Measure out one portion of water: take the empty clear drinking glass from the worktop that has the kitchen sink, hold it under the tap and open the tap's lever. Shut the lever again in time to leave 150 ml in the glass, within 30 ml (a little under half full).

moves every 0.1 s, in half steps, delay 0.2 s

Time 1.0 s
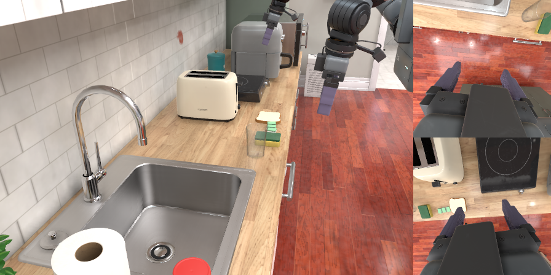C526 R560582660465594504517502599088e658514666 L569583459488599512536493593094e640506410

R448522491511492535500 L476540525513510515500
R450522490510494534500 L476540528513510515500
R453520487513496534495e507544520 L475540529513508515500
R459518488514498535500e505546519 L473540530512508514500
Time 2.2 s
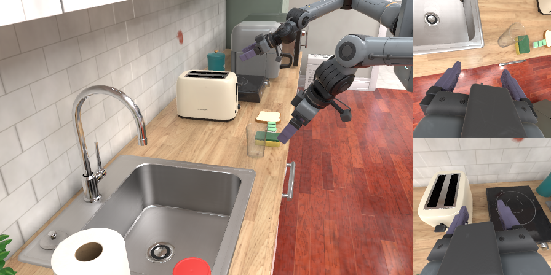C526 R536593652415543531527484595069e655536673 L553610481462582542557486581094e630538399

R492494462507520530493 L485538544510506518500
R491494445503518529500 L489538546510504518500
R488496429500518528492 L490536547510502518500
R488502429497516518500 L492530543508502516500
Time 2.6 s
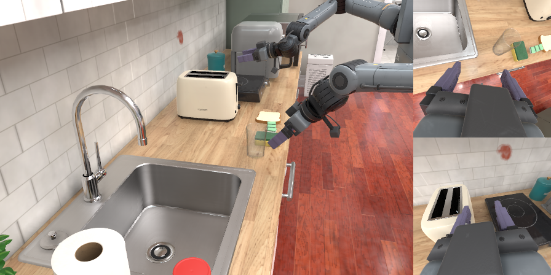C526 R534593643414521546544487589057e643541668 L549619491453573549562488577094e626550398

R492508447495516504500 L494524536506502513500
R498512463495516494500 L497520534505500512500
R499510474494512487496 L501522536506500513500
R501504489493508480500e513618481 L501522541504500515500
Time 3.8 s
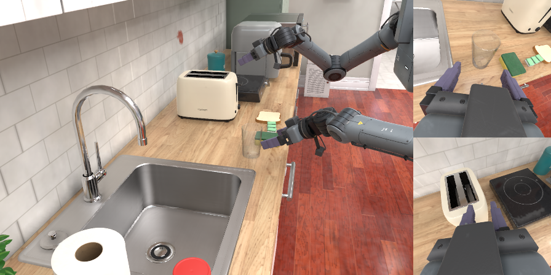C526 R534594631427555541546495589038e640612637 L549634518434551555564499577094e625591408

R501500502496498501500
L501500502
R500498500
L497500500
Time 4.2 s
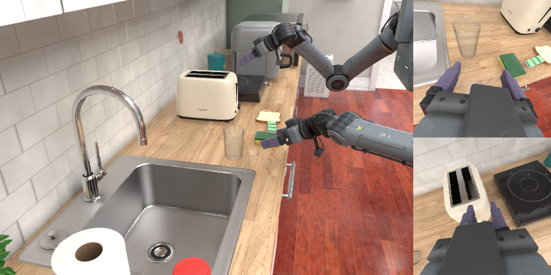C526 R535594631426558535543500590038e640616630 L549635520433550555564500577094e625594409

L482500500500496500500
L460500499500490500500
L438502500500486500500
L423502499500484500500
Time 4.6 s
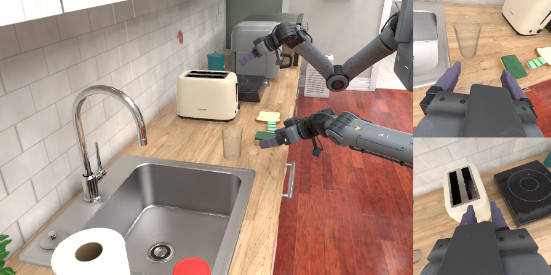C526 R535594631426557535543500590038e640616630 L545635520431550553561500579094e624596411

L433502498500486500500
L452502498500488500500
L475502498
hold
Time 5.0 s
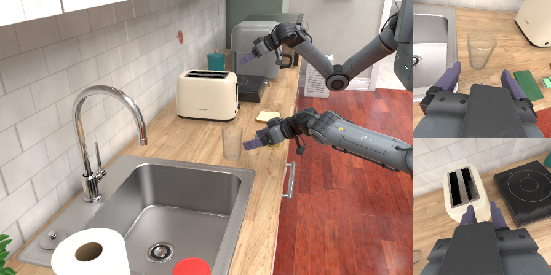C526 R535594631426557535543500590038e640616631 L530635520426550545552500585094e619603419

hold
hold
L488504507
L473508515
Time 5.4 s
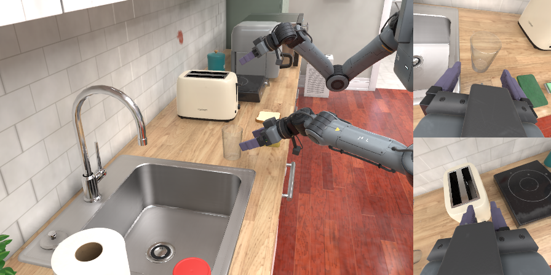C526 R535594631426557535543500590038e640616631 L530635519426550545551500586094e619603419

L461512522
L454516526
L452518527
L454516526500500500460
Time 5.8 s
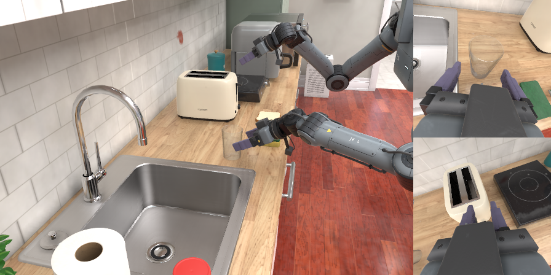C526 R535594631426557535543500590038e640616631 L521638524426550545552500586094e615608426

L460514521500500500460
L470512514500500500460
L485506507
hold
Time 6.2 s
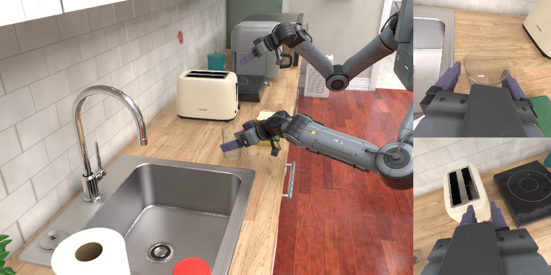C526 R535594631426557535543500590038e640616631 L513641529426550545552500586094e610611434

L502500499500500500460
L502500499500500500490
L500500500500500500490
L500500500500500500490
hold
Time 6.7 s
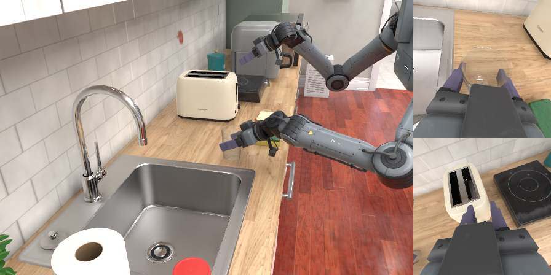C526 R535594631426557535543500590038e640616631 L512641529426550545552500586074e610612434

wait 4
L500490500
L500476500
L500460500
L500452500
L500458500
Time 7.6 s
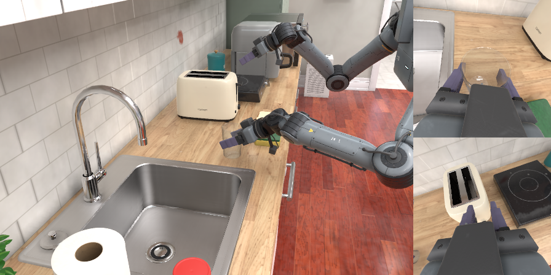C526 R535594631426557535543500590038e640616631 L512637529426550545552500586074e609611434

L498470501
L497484500
hold
hold
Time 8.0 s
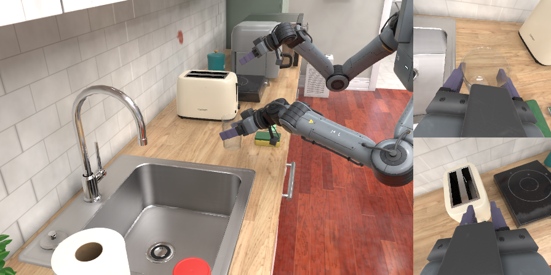C526 R535594631426557535543500590038e640616631 L512630529426550545552500586074e608609434

hold
B502500503
B507501511
B514503523
L496496498 B522506535
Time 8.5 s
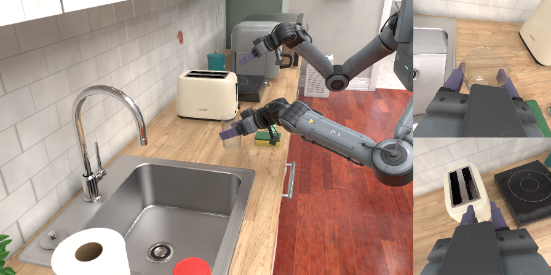C526 R533594629426557534542500591038e638616630 L511631527425550544550500586074e608609433

B529508547
B535509556
B539510563
B542511569
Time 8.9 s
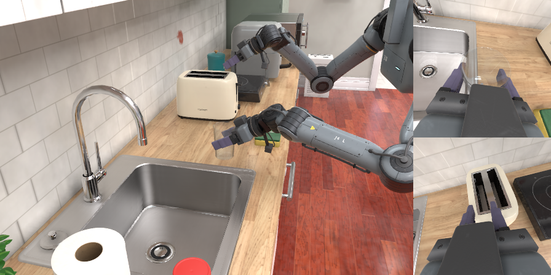C526 R508594607422557524529500596038e612616623 L501630503420550533538500592074e610609424

B545512573
B546512575
B546512575
B544512573
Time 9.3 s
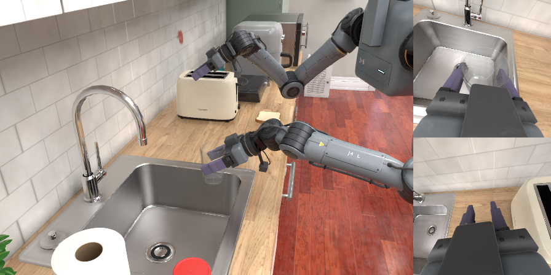C526 R476594566418557506507500600038e574616605 L492630463415550515517500599074e616609410

B541512568
B538510561
B533508553
B527507545
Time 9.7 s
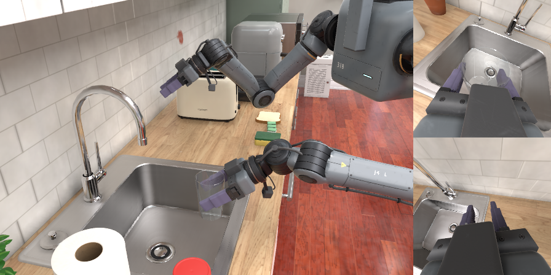C526 R455594521419557488486500599038e542616580 L492630424413550496496500600074e625609398

B520505534
B513503522
B506501510
hold
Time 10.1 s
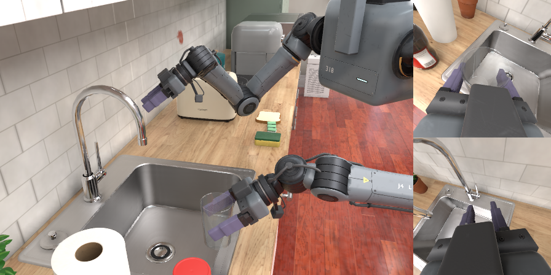C526 R448594497421557480475500597038e528616565 L496630404414550487485500599074e630609393

hold
hold
hold
hold
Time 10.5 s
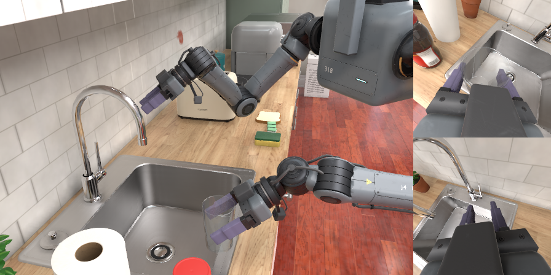C526 R448594497421557479475500597038e528616565 L496630404415550486484500599074e630609393

hold
R486510496 L484500518500506500500
R470522489 L467500538500512500500
R452532486 L447500558500516500500
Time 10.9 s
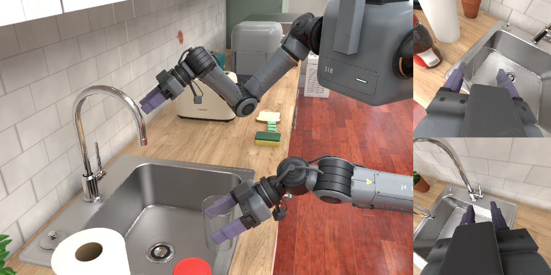C526 R447595496421558479475501597038e527615565 L495631405414550488486500599074e629609394

R439544480 L435502572500520500500
R432552478 L429500580500524500500
R428556476500500500500 L429500583500526500500
R427556475 L430500582500524500500
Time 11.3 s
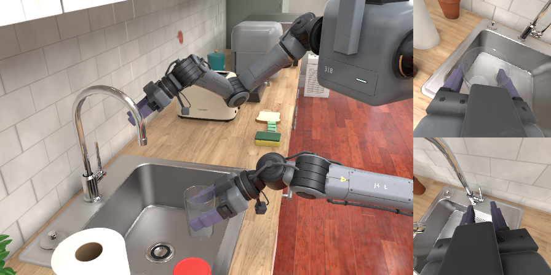C526 R434605492421558480475500597038e519607573 L481631421414550501501500600074e615612400

R430554478 L430502582500524500500e423488533
R436548480498500501500 L430502582500526500500
R445542481 L429500580500524500500
R453534484500500500500 L433500579500524500500
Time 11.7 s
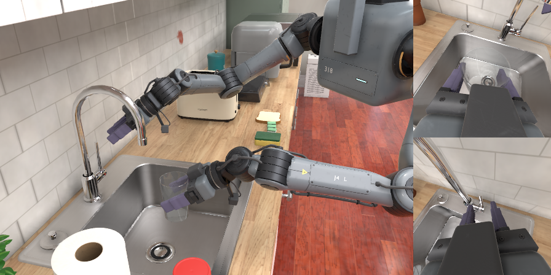C526 R418616487421558480476500597038e514599570 L465632439415550518520500598074e597610408

R460530486500500500462 L436502577500522500500
R467524488 L449502561500518500500
R475518492 L465500542500514500500
R488510495 L483500520
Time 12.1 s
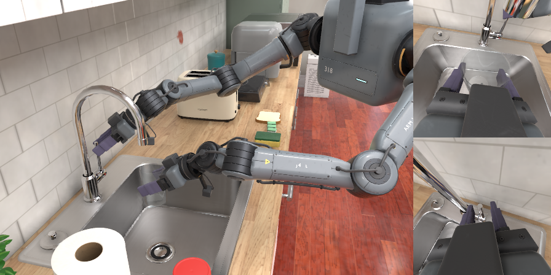C526 R409623485420557481476500597038e512595563 L451632455419550531536500593074e582604418

hold
hold
hold
hold
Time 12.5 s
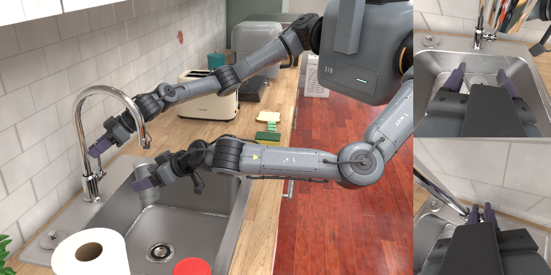C526 R407624484420557480476500597016e512594561 L449632458420550534539500592074e579603420

hold
R507500499503500513500
R513498497508500525500
R522498495510500531500
R523500494510500531500e495492522
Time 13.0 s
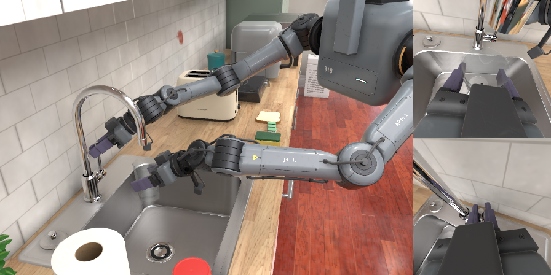C526 R408624483415550482476495597016e512595564 L449632458420550534539500592074e579603420

R522502495507500528500
R517502496506498523500
R513502497504498515500
hold
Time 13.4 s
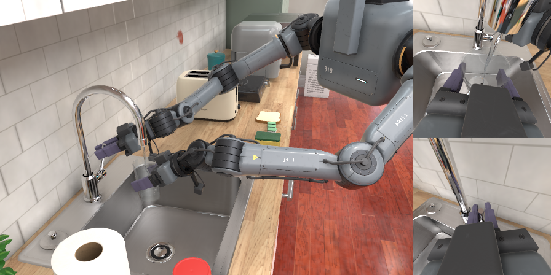C526 R412624482406531484479485596016e511594567 L449632458420550534539500592074e579603420

hold
R503502500
hold
hold
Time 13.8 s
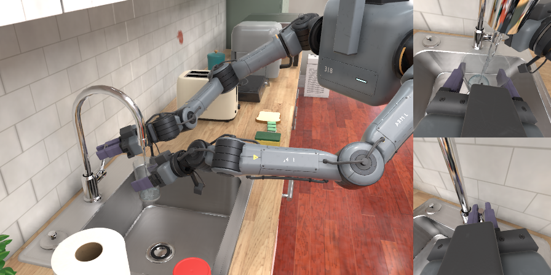C526 R413624482406529484479483596016e511594567 L449632458420550534539500592074e579603420

hold
hold
hold
hold
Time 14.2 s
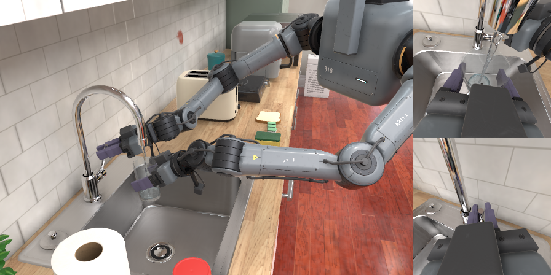C526 R413624482406529484479483596016e511594567 L449632458420550534539500592074e579603420

hold
hold
hold
hold
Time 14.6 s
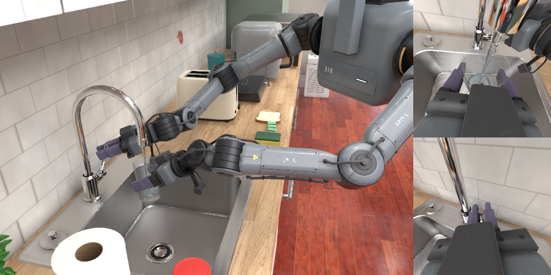C526 R413624482406529484479483596016e511594567 L449632458420550534539500592074e579603420

hold
hold
hold
hold
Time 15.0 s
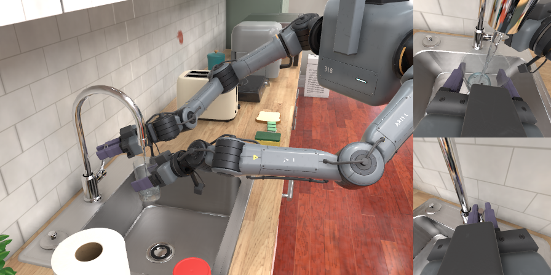C526 R413624482406529484479483596016e511594567 L449632458420550534539500592074e579603420

hold
hold
hold
hold
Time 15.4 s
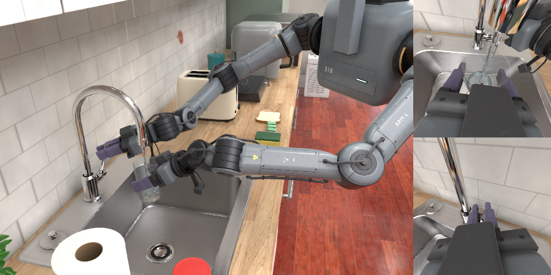C526 R413624482406529484479483596016e511594567 L449632458420550534539500592074e579603420

hold
hold
hold
hold
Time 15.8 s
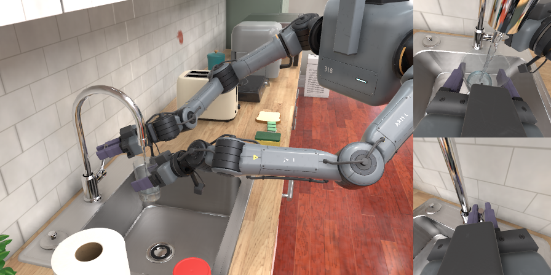C526 R413624482406529484479483596016e511594567 L449632458420550534539500592074e579603420

hold
hold
hold
hold
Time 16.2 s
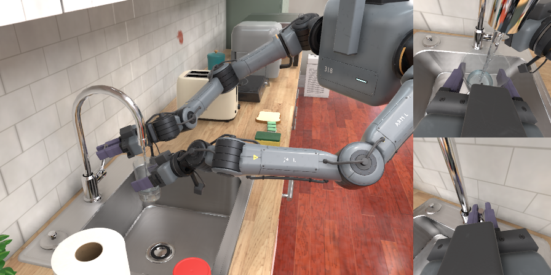C526 R413624482406529484479483596016e511594567 L449632458420550534539500592074e579603420

hold
hold
hold
hold
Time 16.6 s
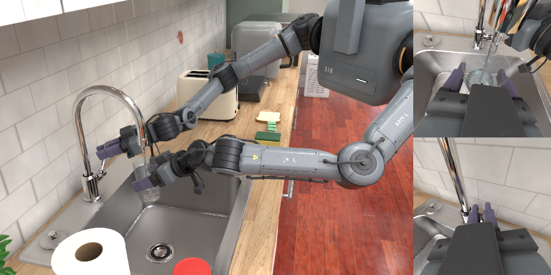C526 R413624482406529484479483596016e511594567 L449632458420550534539500592074e579603420

hold
hold
hold
hold
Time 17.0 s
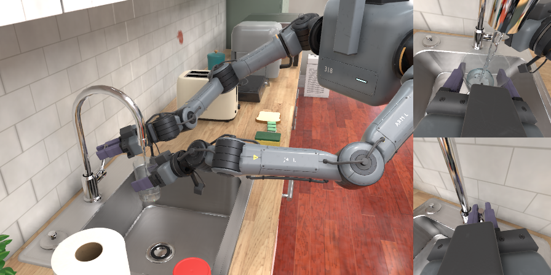C526 R413624482406529484479483596016e511594567 L449632458420550534539500592074e579603420

hold
hold
hold
hold
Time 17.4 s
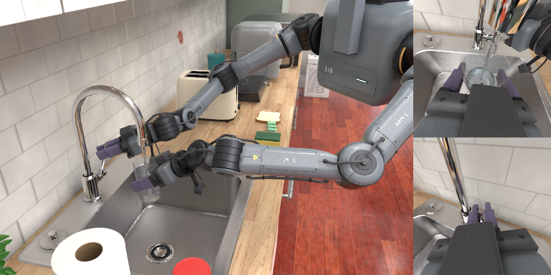C526 R413624482406529484479483596016e511594567 L449632458420550534539500592074e579603420

hold
hold
R501502502500500497500
R496502501497500484500
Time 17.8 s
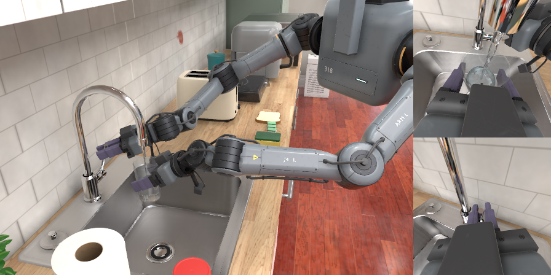C526 R413624482406529484479483596015e511594567 L449632458420550534539500592074e579603420

R487502503493500472500
R480502507492500468500
R477502506492500468500
R478504508492500468500
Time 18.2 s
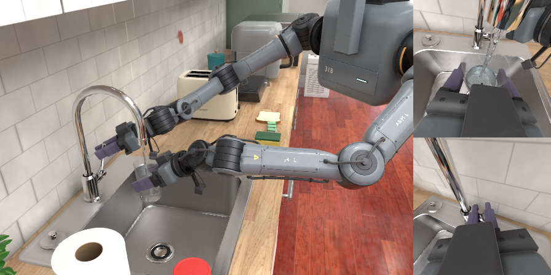C526 R411624483412545483477492597016e512595566 L449632458420550534539500592074e579603420

R481504505493500472500
R488504505497500484500
hold
hold
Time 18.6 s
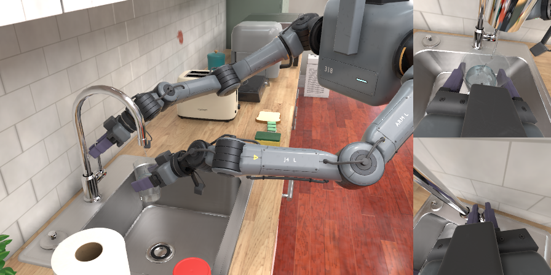C526 R408625483422560480476501597016e512594560 L449632458420550534539500592074e579603420

hold
R498500501500500500500
hold
hold
